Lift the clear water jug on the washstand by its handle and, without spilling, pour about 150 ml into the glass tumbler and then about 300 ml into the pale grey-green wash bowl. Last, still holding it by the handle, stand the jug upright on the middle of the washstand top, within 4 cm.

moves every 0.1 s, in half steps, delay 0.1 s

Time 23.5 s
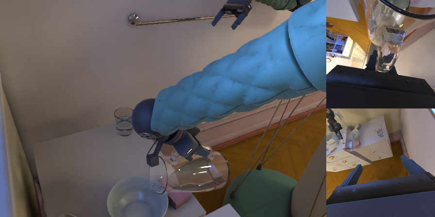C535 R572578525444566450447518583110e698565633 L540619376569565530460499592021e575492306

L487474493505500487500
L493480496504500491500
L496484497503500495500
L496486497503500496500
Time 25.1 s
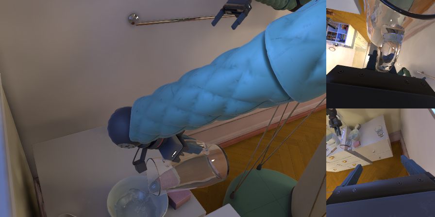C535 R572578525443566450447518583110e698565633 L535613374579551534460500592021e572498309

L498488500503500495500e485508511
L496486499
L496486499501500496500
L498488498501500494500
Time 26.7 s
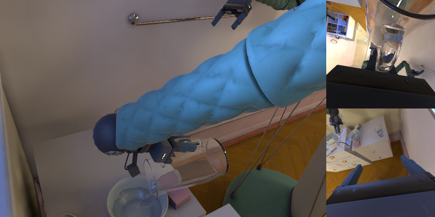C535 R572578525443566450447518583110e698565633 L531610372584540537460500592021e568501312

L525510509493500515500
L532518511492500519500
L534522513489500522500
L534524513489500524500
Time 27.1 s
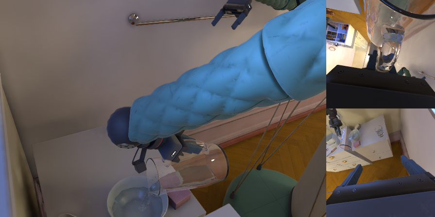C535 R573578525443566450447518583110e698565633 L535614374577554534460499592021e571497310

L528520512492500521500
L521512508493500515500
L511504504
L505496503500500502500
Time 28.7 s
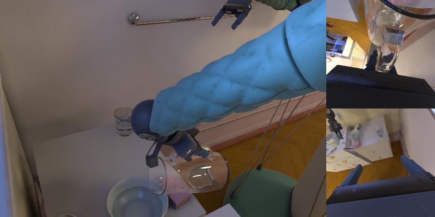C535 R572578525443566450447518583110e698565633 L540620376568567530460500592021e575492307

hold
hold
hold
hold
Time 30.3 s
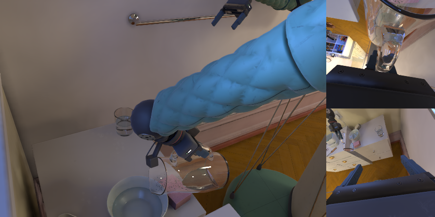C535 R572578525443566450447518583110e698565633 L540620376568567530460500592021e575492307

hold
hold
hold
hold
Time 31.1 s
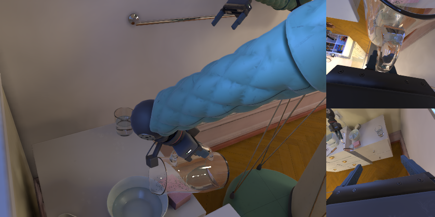C535 R572578525443566450447518583110e698565633 L540620376568567530460500592021e575492307

hold
hold
hold
hold
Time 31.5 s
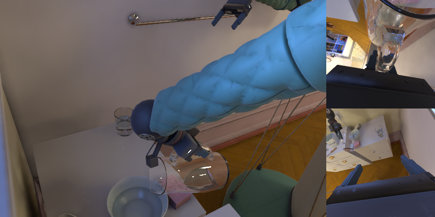C535 R572578525443566450447518583110e698565633 L540620376568567530460500592021e575492307

hold
hold
hold
hold
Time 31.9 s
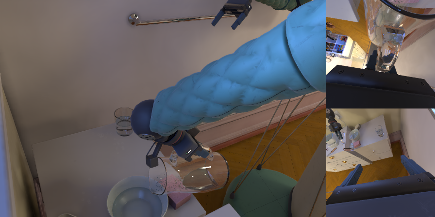C535 R572578525443566450447518583110e698565633 L540620376568567530460500592021e575492307

hold
hold
hold
hold
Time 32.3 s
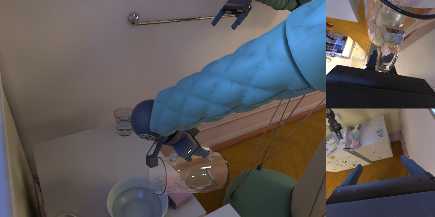C535 R572578525443566450447518583110e698565633 L540620376568567530460500592021e575492307

hold
hold
hold
hold
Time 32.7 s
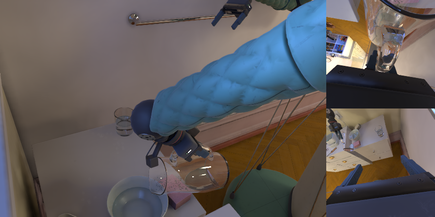C535 R572578525443566450447518583110e698565633 L540620376568567530460500592021e575492307

hold
hold
hold
hold
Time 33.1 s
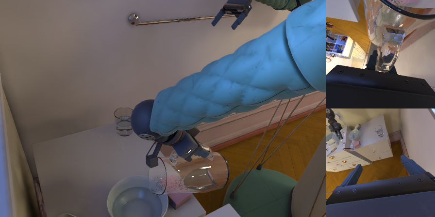C535 R572578525443566450447518583110e698565633 L540620376568567530460500592021e575492307

hold
hold
hold
hold
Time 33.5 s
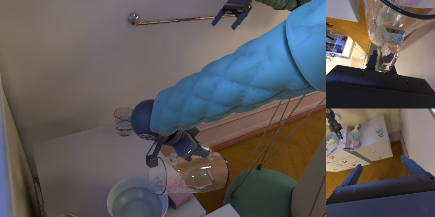C535 R572578525443566450447518583110e698565633 L540620376568567530460500592021e575492307

hold
hold
hold
L504490503499500504500
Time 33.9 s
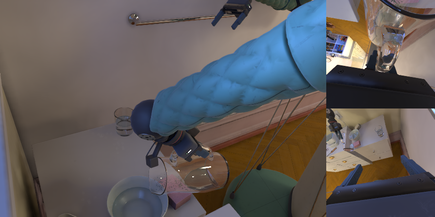C535 R572578525443566450447518583110e698565633 L540620376568567530460500592021e575492307

L505488505496498507500
L506484509494496511500
L505484513493496513500
L501482527492496519500
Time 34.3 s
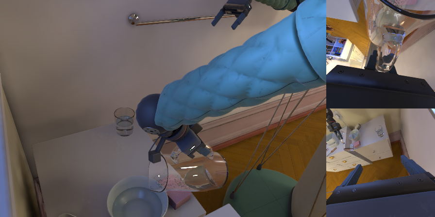C535 R572578525443566450447518583110e698565633 L541619378563573528459500591021e576490305

L493482543489494524500
L481482561486494530500
L471484571485492532500
L460488575485492532500
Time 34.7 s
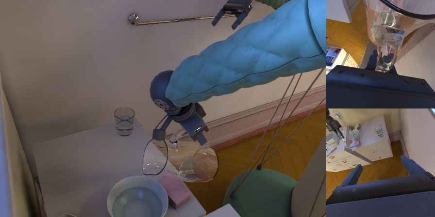C535 R573577525443566450447518583110e698565633 L538617387546586523455500589021e578486304

L450492573483492531500
L437498566483494531500
L426502560483494533500
L421508545483492533500
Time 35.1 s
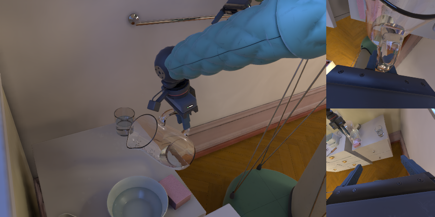C535 R572578525443566450447518583110e698565633 L526617402523596513450500587021e573492308

L415514533481492533500
L412518518481492533500
L411524506479492532500e458546542
L416530492479492532500e463544541
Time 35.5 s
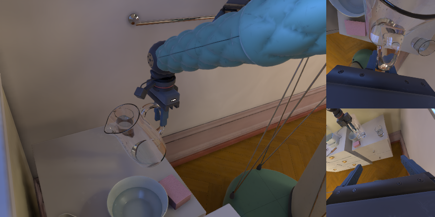C535 R572578525443566450447518583110e698565633 L506623407497600498444500583021e564503316

L419534485477492532500e467548540
L433540480477492532500e471552541
L444542482477494532500e473552541
L462542486478494528500e477552540
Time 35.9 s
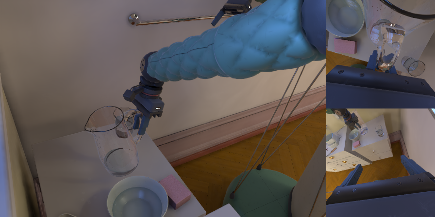C535 R572578525443566450447518583110e698565633 L492632405478596484440500580021e560510321

L477538491481494523500e480550539
L493532496487496516500e485542532
L498528498492498511500e488534526
L501522496e491528523
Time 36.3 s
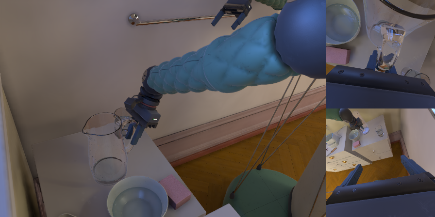C535 R572578525443566450447518583110e698565633 L487642403467591474438500578021e557519328

L500518498495500505500e492524519
L502510498e492520517
L502502498e493514513
L502498498
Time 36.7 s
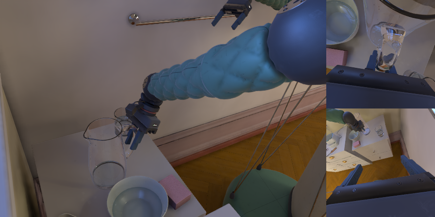C535 R572578525443566450447518583110e698565633 L487646403465590472438500578021e557521329

hold
hold
hold
hold
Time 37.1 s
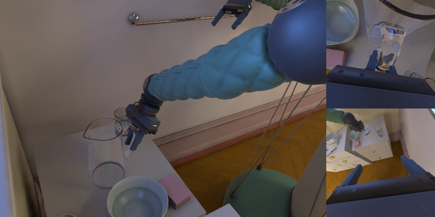C535 R573578525443566450447518583110e698565633 L487646403465589472438500578021e556522329

hold
L502498500500500502529
hold
hold
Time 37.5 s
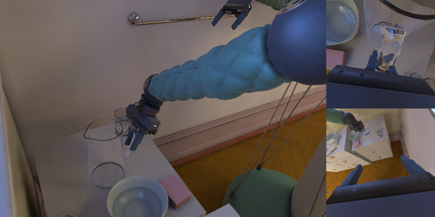C535 R573578525443566450447518583110e698565633 L487646403464589472438500578043e556522329

hold
L504494501500500500530
L507486504
L512470509
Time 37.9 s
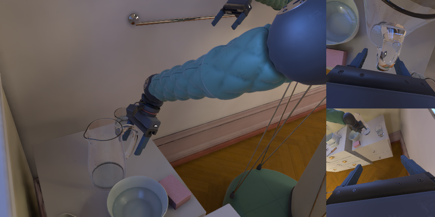C535 R572578525443566450447518583110e698565633 L487646403464589472438500578080e556522329

L521448515
L528424520
L533406525
L535398528
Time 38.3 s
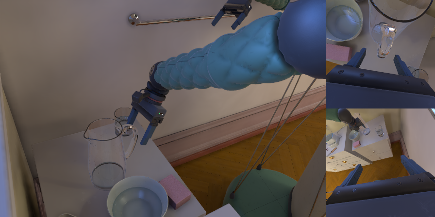C535 R572578525443566450447518583110e698565633 L491634406464589472438500578080e558518326

L532404525e499466487
L526416522e498472491
L519442514e496484499
L512464509
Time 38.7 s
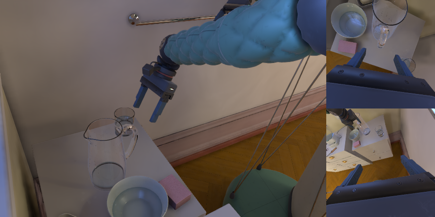C535 R573577525443566450447518583110e698565633 L497616411464589472438500578080e559510322

L507480504
hold
hold
hold
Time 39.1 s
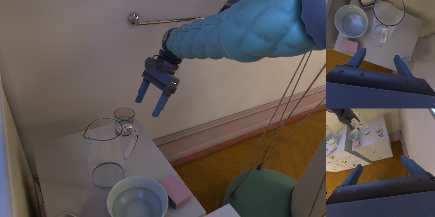C535 R572578525443566450447518583110e698565633 L498613412464589472438500578080e559508321

hold
hold
hold
hold
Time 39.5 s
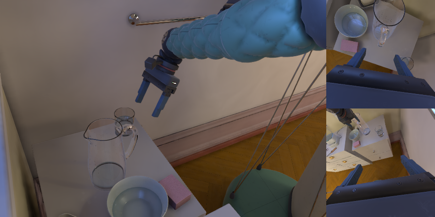C535 R573578525443566450447518583110e698565633 L498613412464589472438500578080e559508321

hold
hold
hold
hold
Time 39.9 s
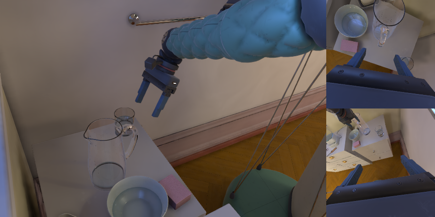C535 R572578525443566450447518583110e698565633 L498613412464589472438500578080e559508321

hold
hold
hold
hold
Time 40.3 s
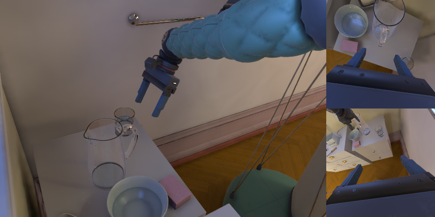C535 R572578525443566450447518583110e698565633 L498613412464589472438500578080e559508321

done
